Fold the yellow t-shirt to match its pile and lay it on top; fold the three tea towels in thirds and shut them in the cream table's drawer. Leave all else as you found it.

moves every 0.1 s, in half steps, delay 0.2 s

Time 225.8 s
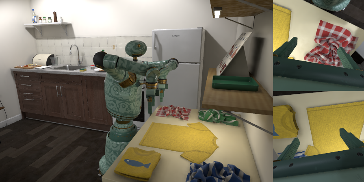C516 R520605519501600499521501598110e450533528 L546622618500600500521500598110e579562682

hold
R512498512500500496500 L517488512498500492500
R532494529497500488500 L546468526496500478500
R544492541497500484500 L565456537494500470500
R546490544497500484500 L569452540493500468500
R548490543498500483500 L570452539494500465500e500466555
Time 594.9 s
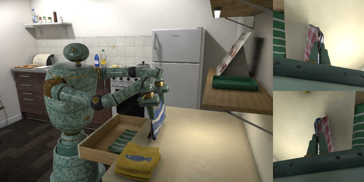C516 R518618518517598493408518535006e443592510 L540617583516598494592482465005e492571647

R436496524e469492437 L438496524
R436498524e470484439 L439498521
R436500524e471480445 L439500521
R436502524e472478451 L440500523
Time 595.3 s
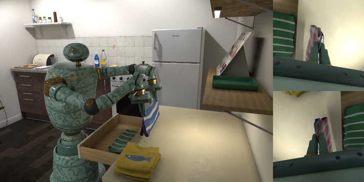C516 R506616523517598493408519535006e437592498 L528616588517598494592482465005e492569658

R436502524502500504500e474484460 L438500524
R436504524 L438504524
R438510524 L442512522
R440516523 L445520520
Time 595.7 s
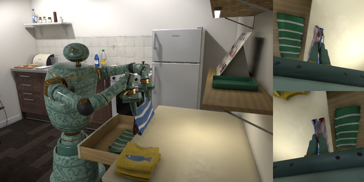C516 R493617528517598493408518535006e431589489 L516616593517598494592482465005e491568667

R450522520 L454526516498500501500
R463528516500500500500 L468530511
R476540510 L479538508499502498500
R485546505501500497500e485546501 L487546504500502496500
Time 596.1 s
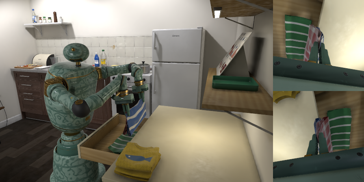C516 R483620532517598493408518535006e428589486 L507620596517598493592482466005e490569672

R491548504500500496500 L492546502498500496500
R495548503497500495500 L495546503498500496500
R496542502 L496540502498500496500
R498536501498500496500 L498536501500500496500
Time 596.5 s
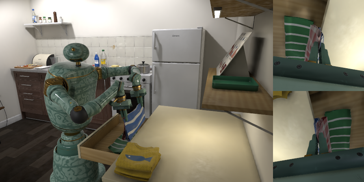C516 R481631533519598493409521535006e424600486 L505631597519598493592479465005e490575674

R500532500 L498532501498500496500
R500530500500500496500 L498528501498500496500
R498524501 L500524500
R498520501499500498500e490524507 L500518500
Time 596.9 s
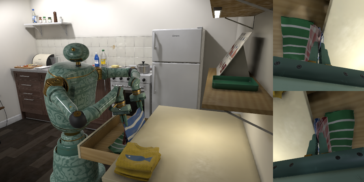C516 R481638533521597492409522535006e422605486 L505638597521597492591477466005e489579674

L498510501
hold
R499498498499500498500
hold
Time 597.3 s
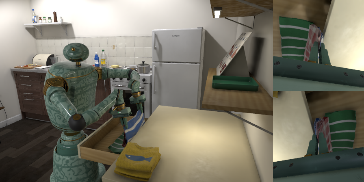C516 R481642533522597492409523535006e420609488 L505641597522597492591477466005e489582674

R498500501
L500498500
hold
hold
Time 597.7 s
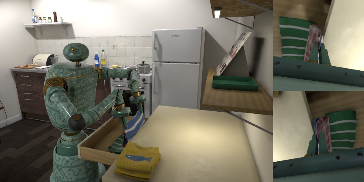C516 R481642533523597491409524535006e420609488 L505641597522597492591477466005e489582674

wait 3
R496516502496500491500 L496518502497500488500
R493536504494500483500 L493536504493502481500
R487544504492500479500 L486544507492502479500
R483542506492500479500 L481542507492500479500
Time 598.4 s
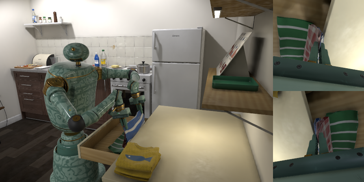C516 R480646533528595489411530534006e417613488 L504645597528595489589470466005e488585676

R476540510493500481500 L475540508493500481500
R470538512495500485500 L470538512495500485500
R466538512496500487500 L467538514497500488500
R464538513497498488500 L464538513497500490500
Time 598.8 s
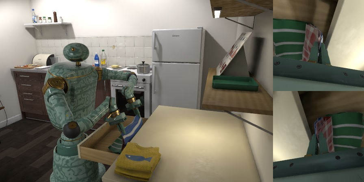C516 R475655535540590484416543532006e409622489 L500654599540590485584457468005e486592679

R462536514497498490500 L463536511497500490500
R464534513498500492500 L462534514496500491500
R464534513496500493500 L464534513496500493500
R466534512496500493500 L466536512499500494500
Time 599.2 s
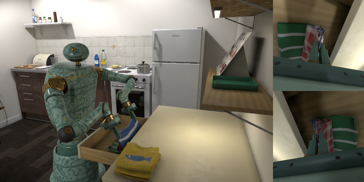C516 R468663538546587483419549531006e402627489 L492662602546587482581451469005e483599681

R468534511 L468534511499500494500
R469534510498500496500 L468532511
R472528511498500496500 L470528512498502496500
R474526511 L472526511498502496500
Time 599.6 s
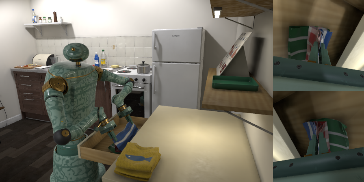C516 R461670540549585481421553530006e396631490 L486669605549585482580447470005e481605682

R473522509499500498500 L476524510e493516499
R477518507 L478520509
R481516507 L481514507
R485512505 L485512505
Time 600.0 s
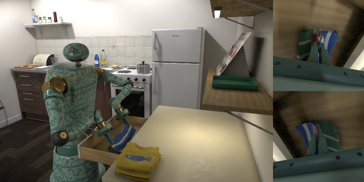C516 R456675542551584481421554529006e392634490 L481675607551584481578446470005e479609682

R490506503 L490506503
hold
hold
hold
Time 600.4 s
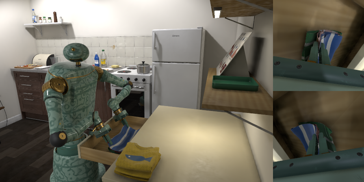C516 R454677543550584481421554529006e391634491 L478676607550584481579446470005e478610683

hold
R502498499500500500511 L504498498500500500511
R506496499502500504523 L505496497502500504523
R506494499503500505500 L505496497503500505500
R504494498504500507504 L504496498502500508504
R495496503505500511500 L495496503503500512500
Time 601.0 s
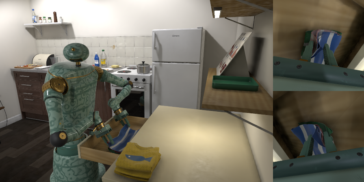C516 R455676543549585481420552530029e391634491 L479676607549585481579448469028e478610682

R485498505505500515500 L484496508506500517500
R478496509507500519500 L476496510507498519500
R471496510509500522504 L473496509508498521504
R469494510507500523500 L469496510509500522500
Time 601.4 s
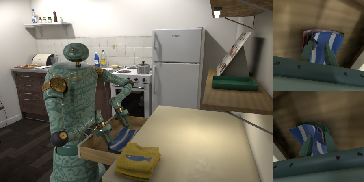C516 R452676544539591486415542532033e393634491 L477675608539591485585458468032e480607682

R469492510506500522500 L469492510509500522500
R472484511507500519500 L472484511508500521500
R476474510507500519500 L476474510507500519500
R483458506505500515500 L483458506504500513500
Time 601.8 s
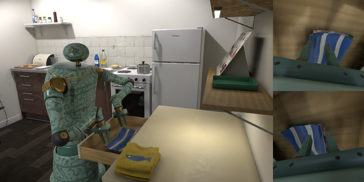C516 R446674546525597491410526534037e394633491 L470674610524597491590474466036e481604682

R490446503503500512500 L490448503504500509500
R494462501 L496462500503500505500
hold
L498498501
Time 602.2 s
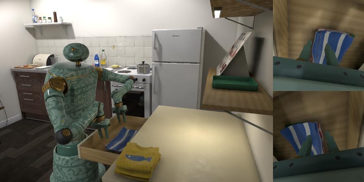C516 R444665547517598494408518535037e400629489 L468665611517598494592482465036e483598682

hold
R502496499 L502496499
R513482496 L513482496
R527466491 L527468491
R532460489 L532460489
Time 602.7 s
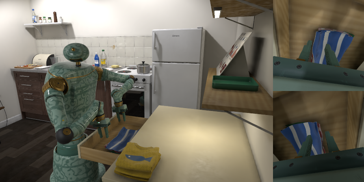C516 R444664547516598494408517535037e402627488 L468664611516598494592483465036e484597682

R531460490 L531458487
R524464490 L526464489
R521472492e519482497 L521472492
R511484495e509494500 L512484497
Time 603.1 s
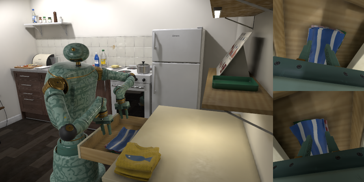C516 R450656545516598494408517535037e408621486 L475656609516598494592483465036e485591681

Re503498501
hold
hold
hold
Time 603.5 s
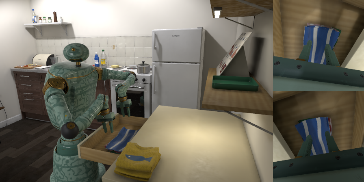C516 R452653544516598494408517535037e409620486 L477653608516598494592483465036e486590681

R500500500 B496503500
B489509500
B481516499
B474522499
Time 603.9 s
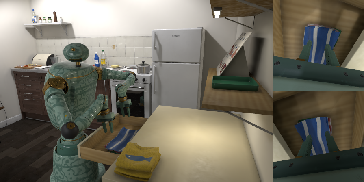C516 R451654545516599494408517535037e408620488 L476653610516599494592483465036e485590683

B467527500
B462531500
B459533499
B458535499
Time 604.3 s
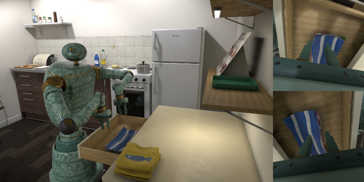C516 R443654561516599494408517535037e399620503 L467653625516598494592483465036e476590698

B457536499
B458535499
B461532500
B465529500
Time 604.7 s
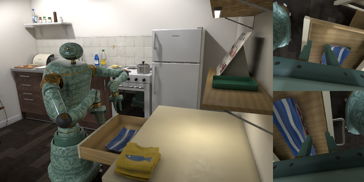C516 R431653581516598494408517535037e387620523 L455653645516598494592482464036e465590718

B471524499
B477519499
B485512500
L499500498 B493505500
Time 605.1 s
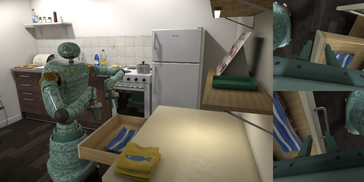C516 R422654595516598494408517535037e379620538 L447653660516598494592482464036e457590733

hold
hold
hold
hold
